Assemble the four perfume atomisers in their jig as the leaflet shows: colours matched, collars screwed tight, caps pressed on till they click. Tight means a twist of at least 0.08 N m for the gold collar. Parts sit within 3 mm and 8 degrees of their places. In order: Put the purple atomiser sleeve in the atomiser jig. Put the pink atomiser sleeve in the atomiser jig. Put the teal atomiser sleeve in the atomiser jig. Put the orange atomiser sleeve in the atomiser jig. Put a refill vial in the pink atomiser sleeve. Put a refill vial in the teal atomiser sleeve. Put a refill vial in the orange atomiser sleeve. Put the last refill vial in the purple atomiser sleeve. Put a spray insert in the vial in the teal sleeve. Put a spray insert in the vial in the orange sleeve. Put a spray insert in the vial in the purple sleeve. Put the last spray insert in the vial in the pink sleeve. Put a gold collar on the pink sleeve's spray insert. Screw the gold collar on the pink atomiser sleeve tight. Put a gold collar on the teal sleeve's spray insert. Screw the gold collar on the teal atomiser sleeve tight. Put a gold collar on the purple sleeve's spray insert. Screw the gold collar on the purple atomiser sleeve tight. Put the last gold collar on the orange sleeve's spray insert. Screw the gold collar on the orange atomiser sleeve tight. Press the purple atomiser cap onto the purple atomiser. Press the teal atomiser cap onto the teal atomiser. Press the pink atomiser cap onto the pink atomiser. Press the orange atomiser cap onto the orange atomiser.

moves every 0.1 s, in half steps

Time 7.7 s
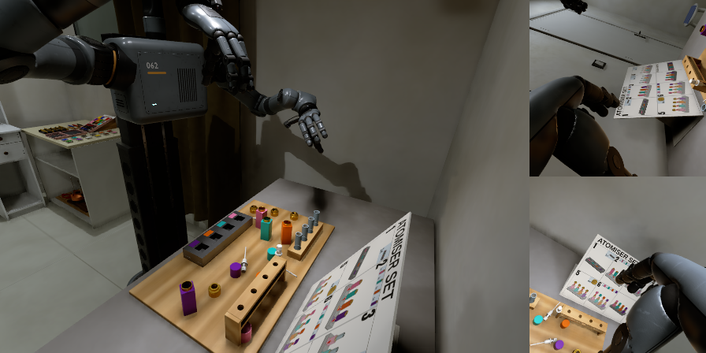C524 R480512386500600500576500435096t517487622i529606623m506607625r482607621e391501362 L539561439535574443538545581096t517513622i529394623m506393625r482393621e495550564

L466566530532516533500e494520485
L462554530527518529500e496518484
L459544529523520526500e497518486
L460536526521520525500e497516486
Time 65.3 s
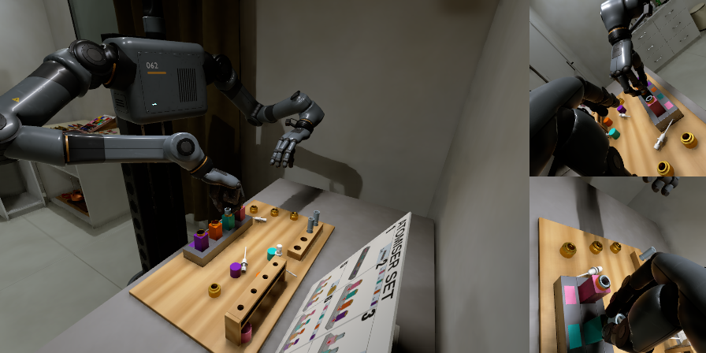C524 R475601412505600493594497534011t517531623i524553623m506562625r486543556e369540371 L518581456481594471551534579096t517513622i529394623m506393625r482393621e491558557

Rt500493500i501513501m500509500r500499505
Rt500495501i502517502m500506500r500499505
Rt500498501i501509501m500502500r500499505
Ri500503500m500499500r500499505
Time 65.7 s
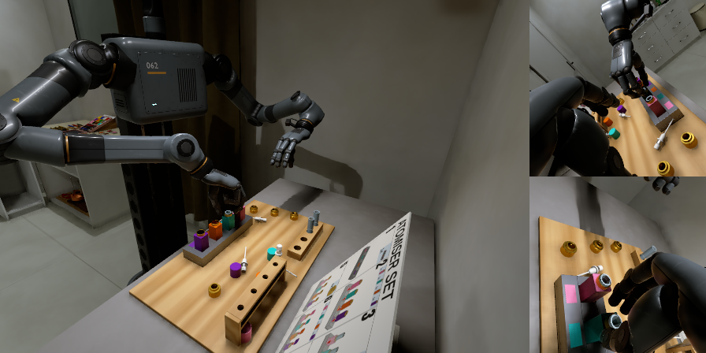C524 R475601412505600493594498534027t517525624i526569624m506569625r487542562e369540371 L518581456481594471551534579096t517513622i529394623m506393625r482393621e491558557

Rt500501500i500499500r500499504
R500498500t500499500i500500501m500501500r500499503
R504484500t500499500i500501500m500501500
R513472500500502500500
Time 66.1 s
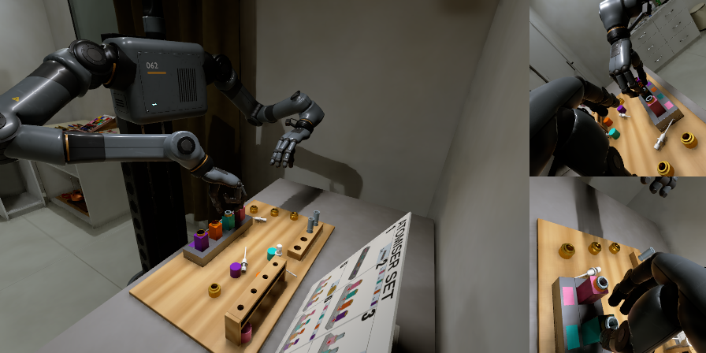C524 R476599412505600493594498533028t517525624i525569625m506569625r487540566e370539371 L518581456481594471551534579096t517513622i529394623m506393625r482393621e491558557

R541472500503504501500
R569478501504506503500
R592486498502508504500
R605496500504508503500
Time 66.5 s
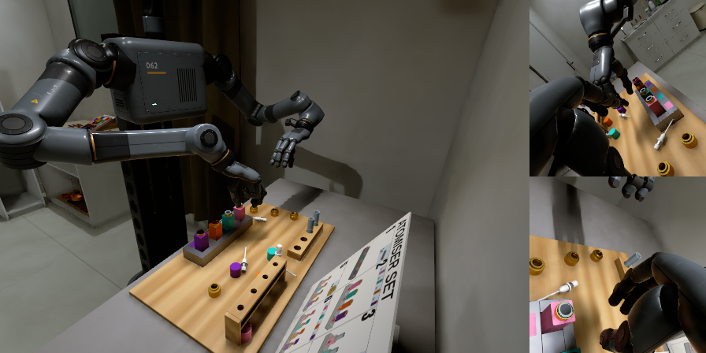C524 R492595411503600495596499529028t517524624i526569624m506569625r487540566e383541370 L518581456481594471551534579096t517513622i529394623m506393625r482393621e491558557

R607502501504508503500
R606506499503510501500
R606510499503510501500
R606514499503508501500
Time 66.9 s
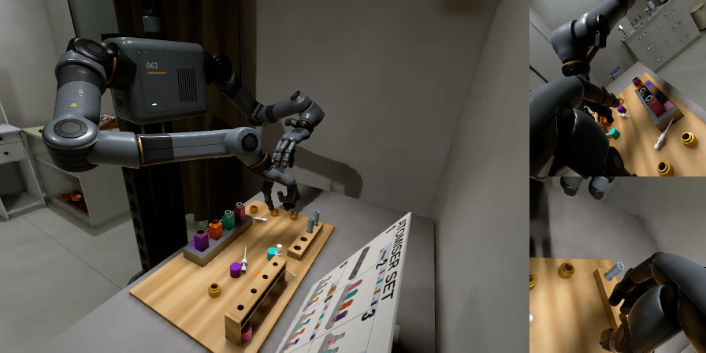C524 R516597411500600497598501522028t517524624i526569624m506569625r487540566e405544376 L517581456481594471551534579096t517513622i529394623m506393625r482393621e491558557

R606514499503508501500
R598514499502508499500
R577512499502508499500
R550510500
